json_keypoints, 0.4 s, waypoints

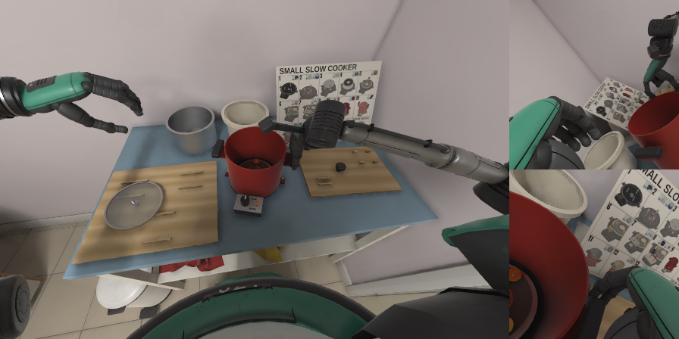R 424 -187 143, 2 -1 -100, 96 -29 2, 66, tips 15 7 124, 24 88 125, 6 88 125, -10 42 56, -22 42 51. L 451 205 293, 20 -55 -81, -26 77 -59, 40, tips 15 -19 124, 20 -74 125, 4 -74 125, -12 -75 122, -27 -77 109. Base. Head -9 48. Camera 102 -12 515, 61 -10 -79, -16 -99 1
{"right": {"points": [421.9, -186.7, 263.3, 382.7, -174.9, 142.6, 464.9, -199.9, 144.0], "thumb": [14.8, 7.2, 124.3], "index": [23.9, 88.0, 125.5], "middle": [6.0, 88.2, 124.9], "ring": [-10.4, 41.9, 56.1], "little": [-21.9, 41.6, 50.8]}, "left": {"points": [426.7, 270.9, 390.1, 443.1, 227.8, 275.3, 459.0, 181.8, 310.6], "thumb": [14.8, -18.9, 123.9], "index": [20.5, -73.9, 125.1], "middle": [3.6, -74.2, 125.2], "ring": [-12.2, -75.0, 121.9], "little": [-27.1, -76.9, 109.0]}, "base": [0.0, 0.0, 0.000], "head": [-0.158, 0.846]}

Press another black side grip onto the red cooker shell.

{"right": {"points": [423.3, -188.1, 255.3, 389.5, -177.1, 135.3, 458.1, -197.7, 135.4], "thumb": [16.9, 41.1, 118.3], "index": [22.8, 70.5, 124.4], "middle": [5.5, 71.6, 122.1], "ring": [-10.6, 42.1, 55.8], "little": [-21.5, 41.6, 50.7]}, "left": {"points": [427.3, 270.1, 389.3, 443.8, 227.1, 274.5, 459.6, 180.9, 309.9], "thumb": [14.8, -18.3, 123.8], "index": [20.5, -73.4, 125.0], "little": [-27.2, -77.2, 109.0]}, "base": [-0.5, 0.0, 0.000]}
